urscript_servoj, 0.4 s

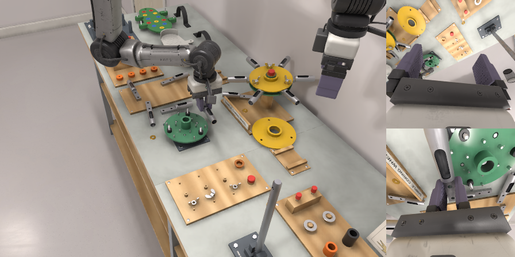R joints -23 -3 -24 123 -12 -102 46, 224 -94 95, 1 0 -100, -47 -89 0, 18. L joints 73 -10 -65 57 60 -103 80, 579 -120 375, 0 0 -100, 36 -93 0, 94. Torso joints 505. Base. Camera 755 -727 756, -49 54 -68, 74 68 0
servoj([-0.4076, -0.0478, -0.4181, 2.1473, -0.2130, -1.7796, 0.8096]) # right
rq_move(207) # right
servoj([1.2784, -0.1693, -1.1346, 0.9937, 1.0539, -1.7900, 1.4022]) # left
rq_move(0) # left
set_torso([0.505])
set_base([0.000, 0.000, 0.0000])

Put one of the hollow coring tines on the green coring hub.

servoj([-0.3520, 0.0877, -0.2410, 2.1140, -0.0184, -1.7394, 0.6556]) # right
rq_move(255) # right
servoj([1.2778, -0.1682, -1.1347, 0.9954, 1.0541, -1.7911, 1.4028]) # left
